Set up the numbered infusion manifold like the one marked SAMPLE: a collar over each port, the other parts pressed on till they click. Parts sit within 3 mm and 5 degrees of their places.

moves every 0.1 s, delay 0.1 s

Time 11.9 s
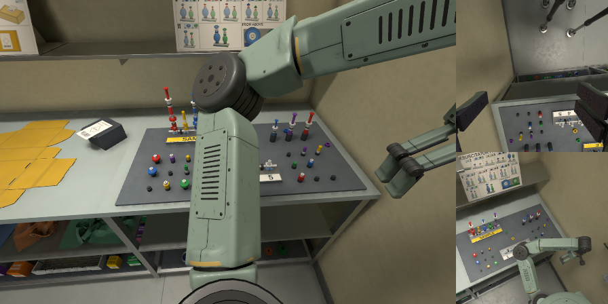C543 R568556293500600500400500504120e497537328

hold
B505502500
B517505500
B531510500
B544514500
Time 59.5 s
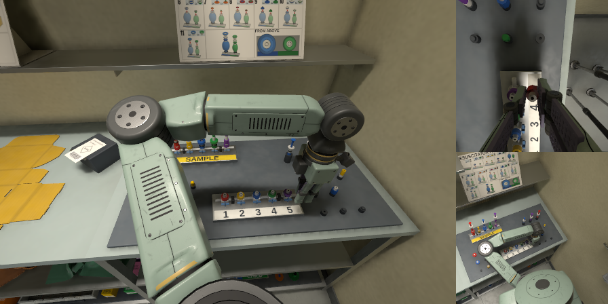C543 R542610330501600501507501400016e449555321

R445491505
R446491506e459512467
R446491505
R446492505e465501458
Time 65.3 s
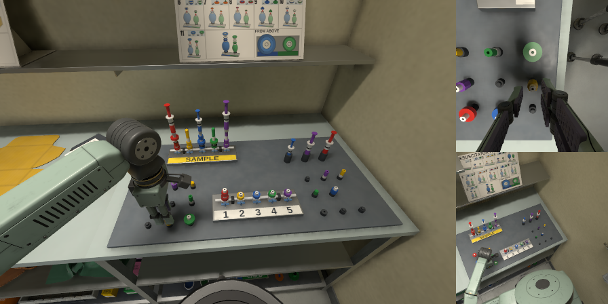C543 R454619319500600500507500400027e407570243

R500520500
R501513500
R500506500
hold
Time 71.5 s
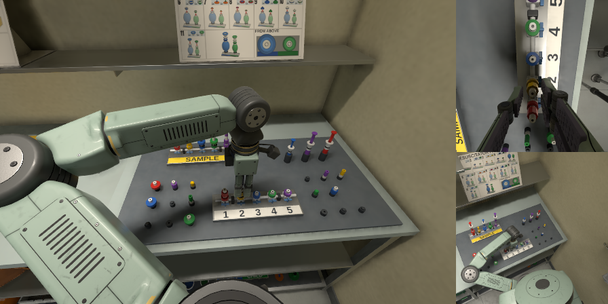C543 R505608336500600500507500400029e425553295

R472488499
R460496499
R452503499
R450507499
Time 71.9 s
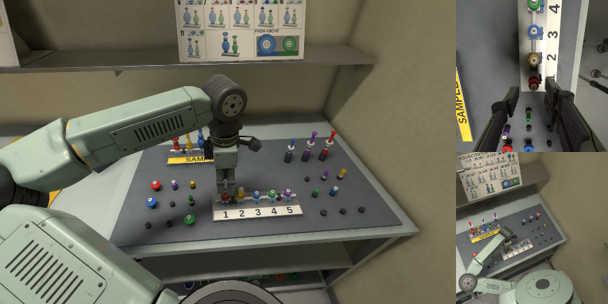C543 R486605336500600500507500400039e417556283

R450508498
R449508498
R448509498e489512464
R449509499e494497462
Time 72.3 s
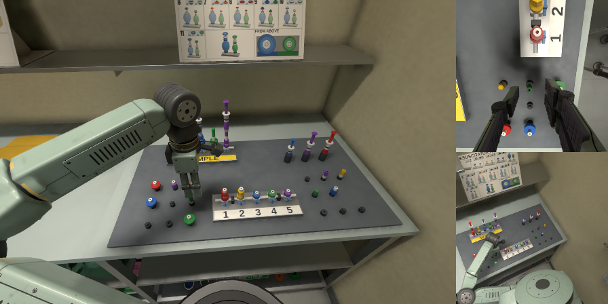C543 R467609335501600500507500400039e410564266

R450509499e496496465
R451509498e497503472
R455510499e497509479
R464510499
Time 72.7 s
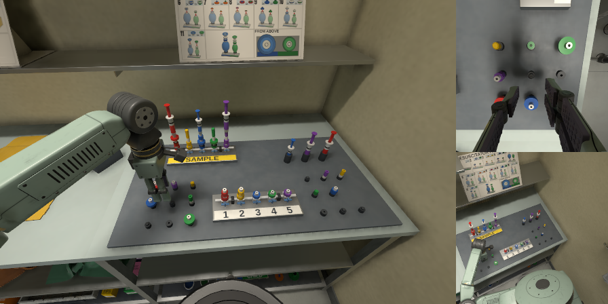C543 R444613335501600500507500400039e408565253

R474509499
R485509500
R493507500
R499504500
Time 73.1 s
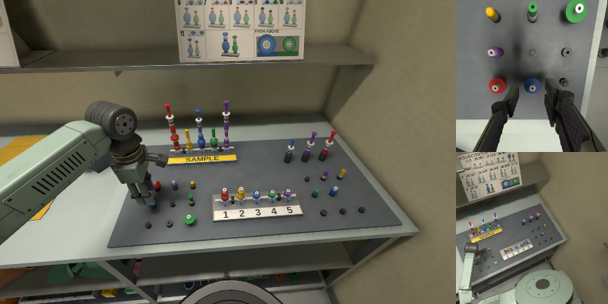C543 R438617334500600500507500400039e407568250

R500502500
hold
hold
hold
R501511500
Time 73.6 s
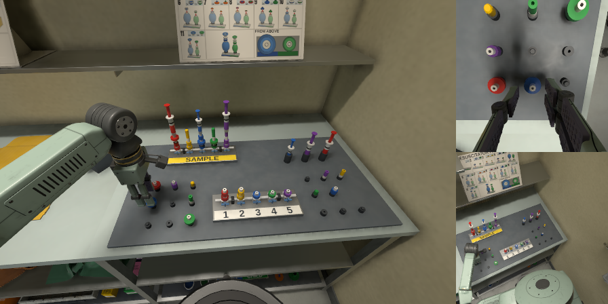C543 R438617334500600500507500400039e407568250

R501520500500500500496
R500519500
R499513500
R500506500
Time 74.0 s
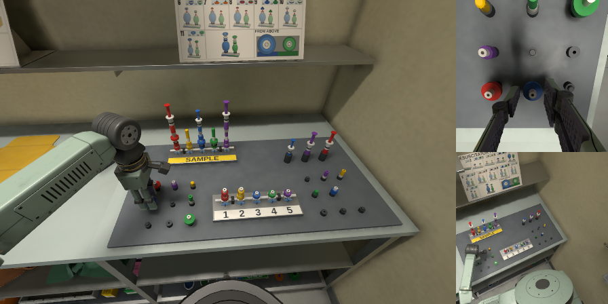C543 R438624334500600500507500400035e407571250

hold
hold
R500500500500500500482
hold
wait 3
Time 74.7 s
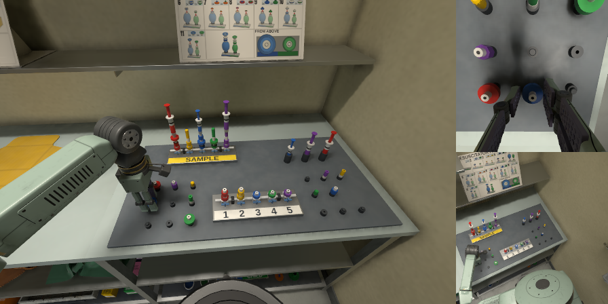C543 R438625334500600500507500400034e407572250

hold
hold
hold
hold
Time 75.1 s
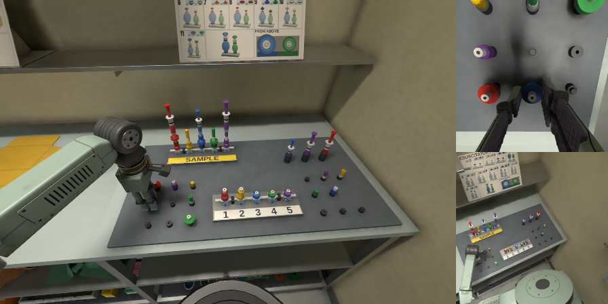C543 R438625334500600500507500400029e407572250

hold
R500498500
R500490500
R501480500
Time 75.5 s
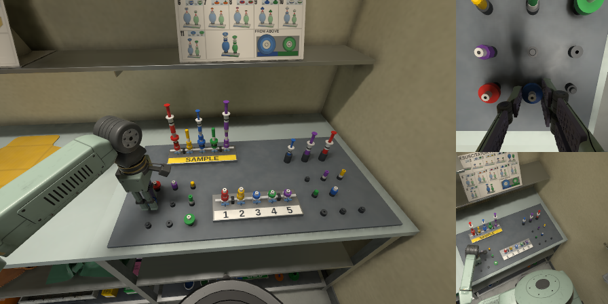C543 R438622334500600500507500400028e407571250

R508471500
R517468500
R531471501
R543477502
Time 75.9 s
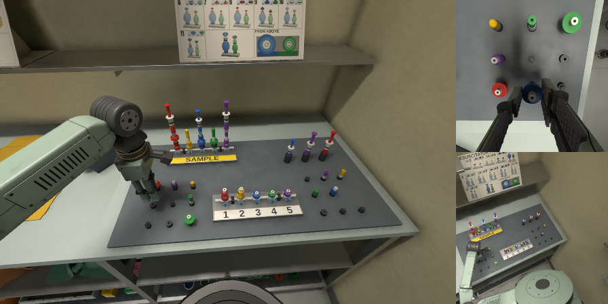C543 R446610334500600500507500400028e408563253

R550484502
R552489502
R552492502
R552492502
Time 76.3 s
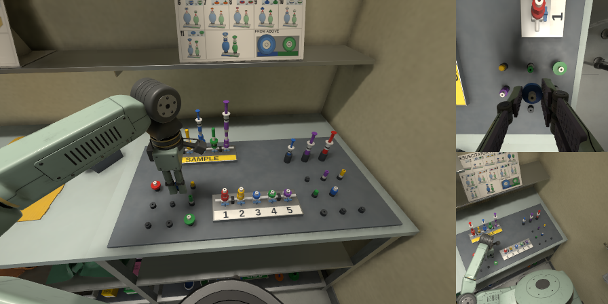C543 R468604335499600500507500400028e412556266

R553491502
R553491502
R552491502
R552492502e522491541
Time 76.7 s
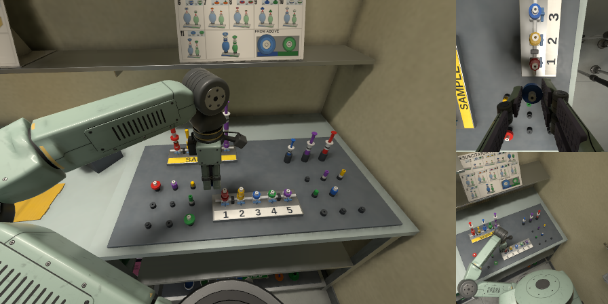C543 R492600336499600500507500400028e420548282

R551493502e523500545
R550495502e526499543
R543501502e524506539
R533507502e519511532
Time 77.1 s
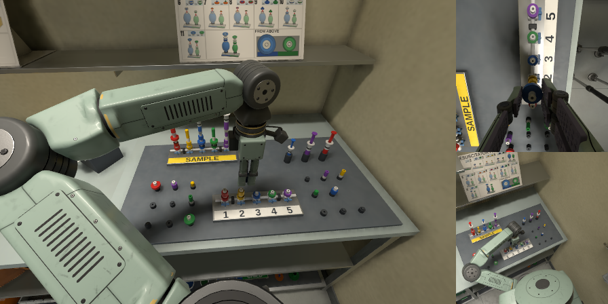C543 R512599337499600500507500400028e430548301

R520510501e511509519
R509510500
R502508500
R500504500
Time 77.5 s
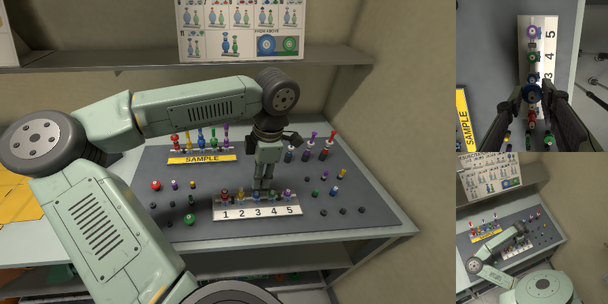C543 R518603337500600500507500400028e434550306

hold
hold
R500510500
R500520500
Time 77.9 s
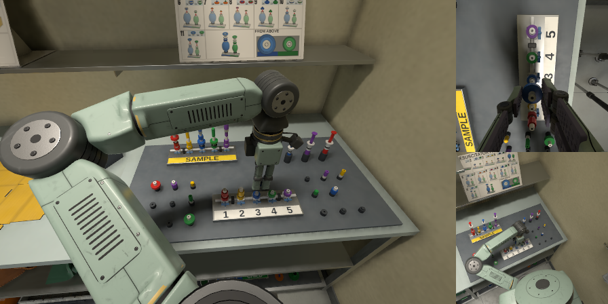C543 R518605337500600500507500400028e433551306

R500520500
R500514500
R500509500
R500507500
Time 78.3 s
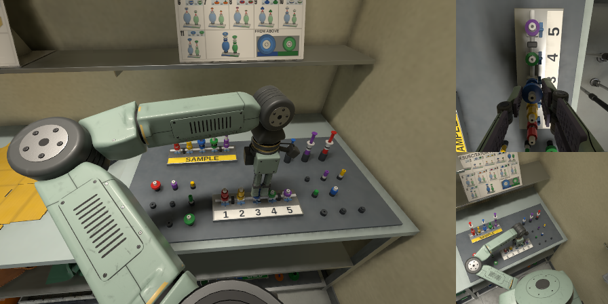C543 R518611337500600500507500400028e433554307

R500509500
R500511500
R500511500
R500514500
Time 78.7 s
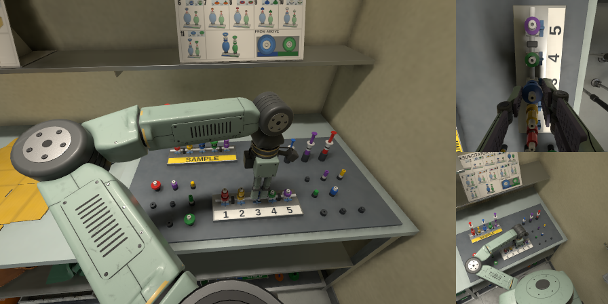C543 R518614337500600501507501400028e433555308

R500515500
R500514500
R500507500
R500501500
R500499500
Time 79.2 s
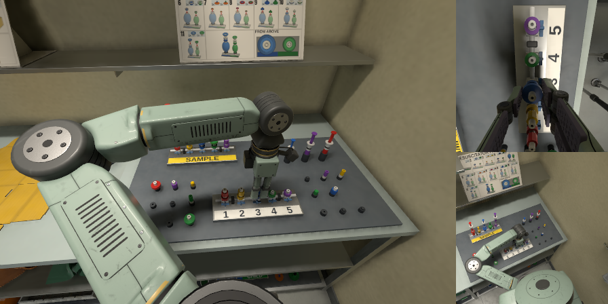C543 R518613337500600500507500400028e433555307

hold
hold
R500499500500500500510
hold
hold
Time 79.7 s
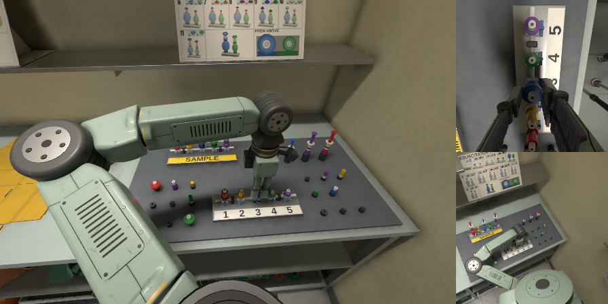C543 R518613337500600500507500400031e433555307

hold
R500494500
R500483500
R495477498
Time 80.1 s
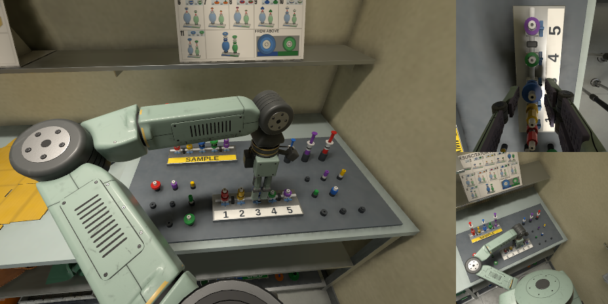C543 R518611337500600500507500400039e433553307

R486479495
R474486492
R462492487
R454498484
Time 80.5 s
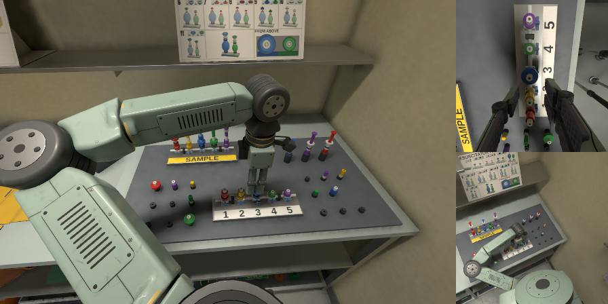C543 R510603334500600500507500400039e425553297

R451501483
R451504483
R451505483e478509447
R453508484e483502443
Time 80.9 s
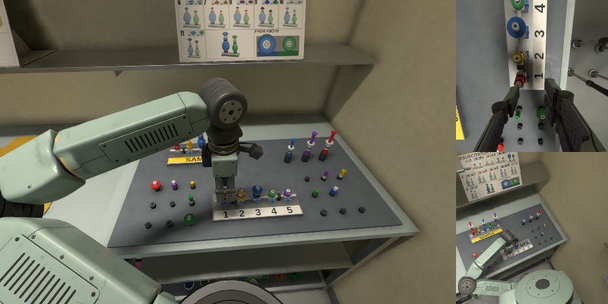C543 R489604327501600501507501400039e413560275

R456513485e487509449
R463519488
R475523492
R486522495
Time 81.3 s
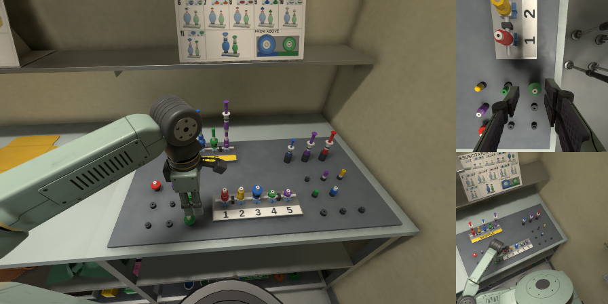C543 R471610321501600500507500400039e408566257

R495516498
R498510500
R500506500
hold
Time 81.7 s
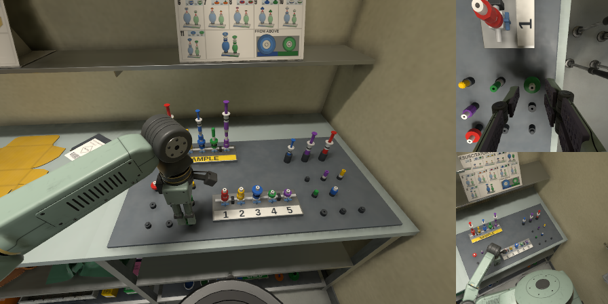C543 R469617320500600500507500400039e407569255

hold
R500500500
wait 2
R500510500
R500520500500500500497
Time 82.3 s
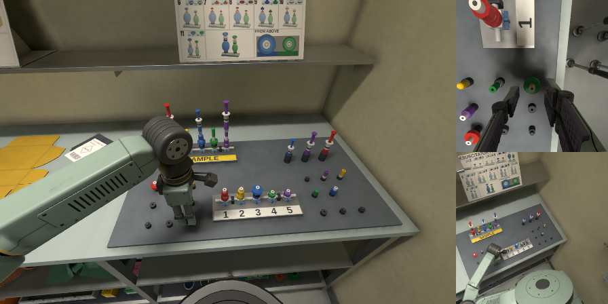C543 R469618320500600500507500400039e407570255

R500519500
R500512500
R500506500
hold
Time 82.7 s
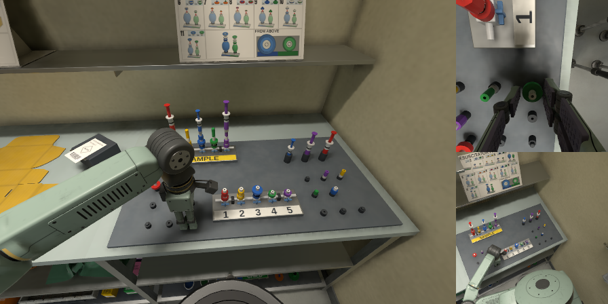C543 R469625320500600500507500400036e407573255

hold
R500499500500500500482
hold
hold
hold
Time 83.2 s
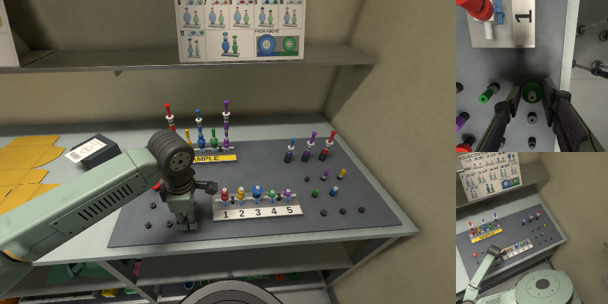C543 R469625320500600500507500400029e407573255

hold
hold
hold
hold
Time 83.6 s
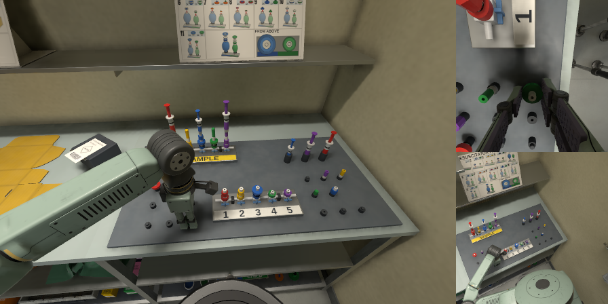C543 R469625320500600500507500400029e407573255

R500499500
R500491500
R501480501
R507472502
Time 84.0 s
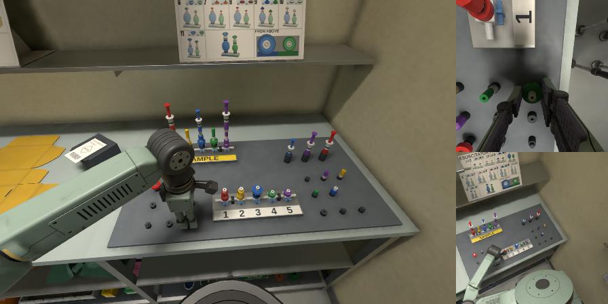C543 R469622320500600500507500400028e407571256

R515468504
R527470508
R538476511
R545482513
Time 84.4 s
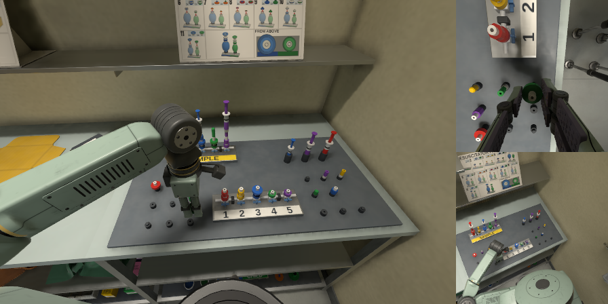C543 R480608323500600500507500400028e411560268

R547487514
R548489514
R548490514
R547490514
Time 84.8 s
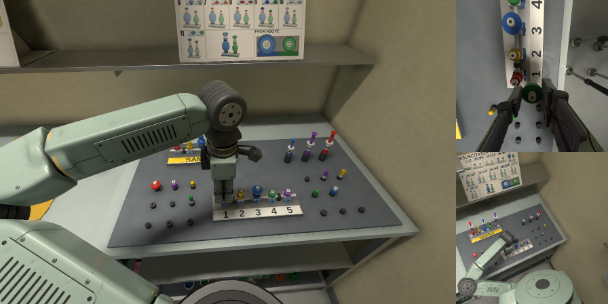C543 R498603328499600500507500400028e421550288

R548490514e532490545
R547491514e533500546
R544495513e534499539
R537501511
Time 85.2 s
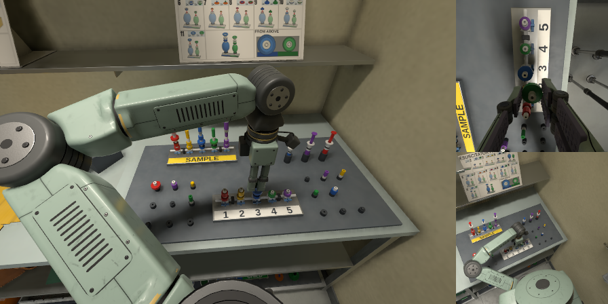C543 R519599334500600499507499400028e437547307

R528506508
R517509505
R507509502
R501506501
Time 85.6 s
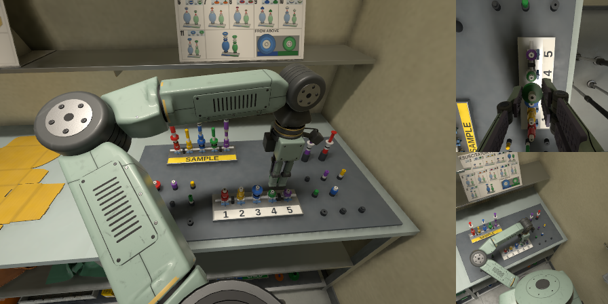C543 R530601337500600500507500400028e443547313

R500504500
hold
R500501500
hold
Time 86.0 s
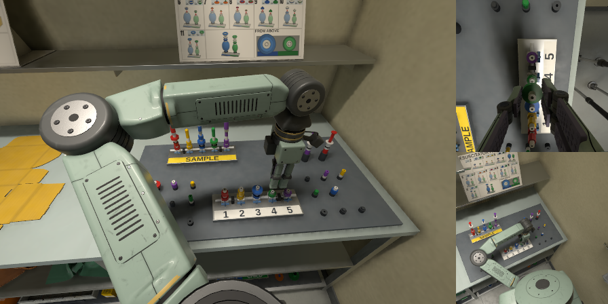C543 R530603338500600500507500400028e443547314

hold
R500510500
R500519500
R500519500
R500514500
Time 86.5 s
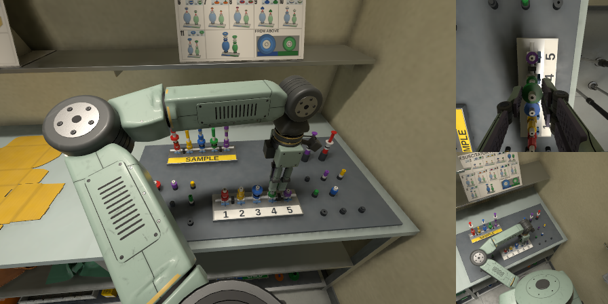C543 R530608338500600500507500400028e443550314

R500509500
R500507500
R500508500
R500510500
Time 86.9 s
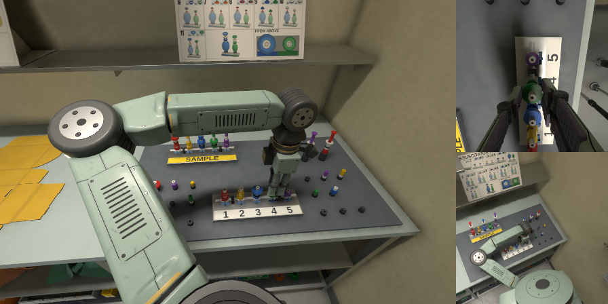C543 R530612338500600500507500400028e443551315

R500511500
R500515500
R500516500
R500514500
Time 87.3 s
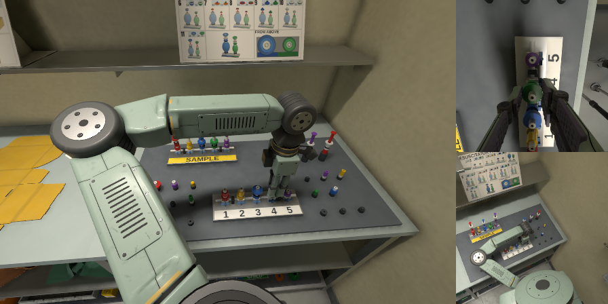C543 R530614338500600501507501400028e443552316

R500507500
R500500500
R500499500
hold
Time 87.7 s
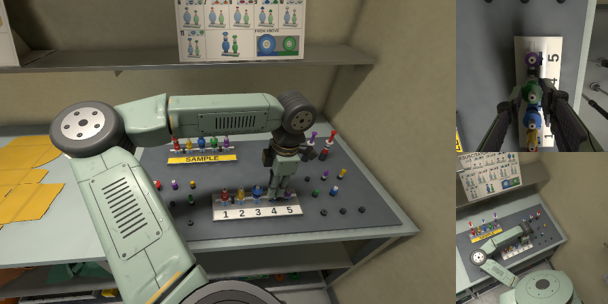C543 R530613337500600500507500400028e443551315

hold
R500499500500500500510
hold
hold
hold
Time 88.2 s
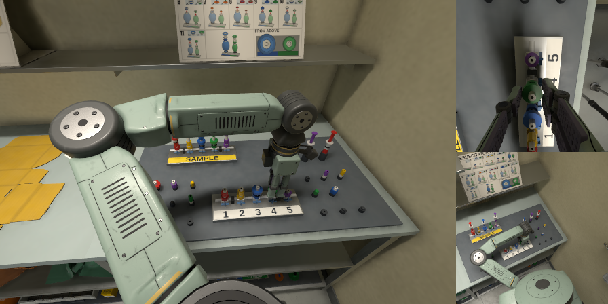C543 R530613337500600500507500400037e443551315

hold
hold
R500494500
R500483500
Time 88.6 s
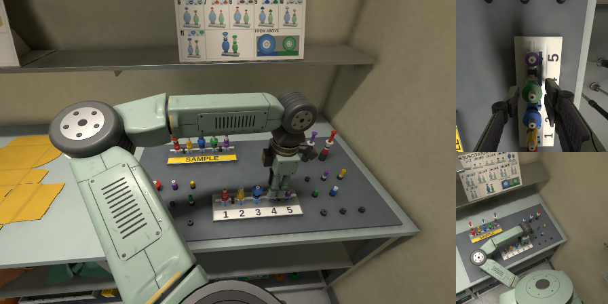C543 R530612337500600500507500400039e443551315

R494477501500500500490
R484479503
R470484505
R458491508
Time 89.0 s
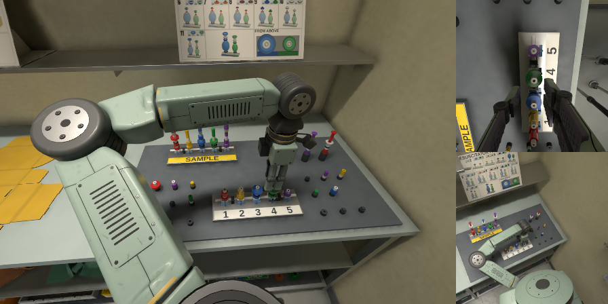C543 R521603339500600500507500400029e438549310

R450498509
R447502509
R446503509
R448502509
